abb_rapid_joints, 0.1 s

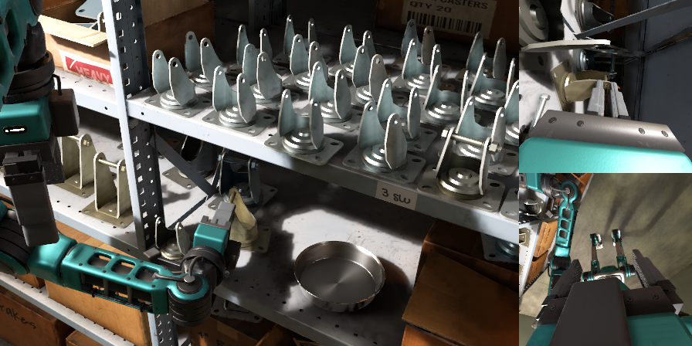R joints 120 22 -85 102 -59 99 -96, 345 -34 348, 0 0 -100, 0 -100 0, 94. L joints 35 -1 -38 58 -71 -97 -5, 575 249 83, 42 91 1, 12 -7 99, 12. Torso joints 136. Camera 450 -533 684, 19 82 -55, 97 -23 1
T_ROB_R: MoveAbsJ [119.9,21.7,-85.0,102.5,-59.1,98.8,-95.6], vmax, fine, tool0;
T_ROB_R: g_MoveTo 94.0;
T_ROB_L: MoveAbsJ [34.6,-0.9,-37.7,58.0,-70.7,-97.0,-5.2], vmax, fine, tool0;
T_ROB_L: g_MoveTo 11.8;
Set_torso [136.0];

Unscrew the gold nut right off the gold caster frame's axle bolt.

T_ROB_R: MoveAbsJ [119.9,21.7,-85.0,102.3,-59.0,98.8,-95.7], vmax, fine, tool0;
T_ROB_L: MoveAbsJ [34.0,-0.8,-37.5,59.1,-70.3,-96.8,11.9], vmax, fine, tool0;
T_ROB_L: g_MoveTo 7.8;
